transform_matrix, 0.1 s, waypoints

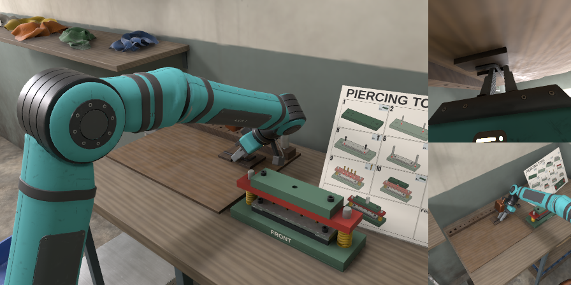R 811 -118 27, 22 65 -73, -95 32 0, 18. Base. Camera -111 -486 572, 81 39 -45, 40 -91 -6
matrix: -0.236 -0.947 0.218 0.811 -0.693 0.321 0.646 -0.118 -0.681 0.002 -0.732 0.027; gripper: 0.018
base: 0.000 0.000 0.000

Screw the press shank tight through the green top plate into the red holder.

matrix: -0.174 -0.976 0.131 0.820 -0.786 0.218 0.579 -0.134 -0.593 -0.002 -0.805 0.071; gripper: 0.021
base: 0.001 0.000 0.000
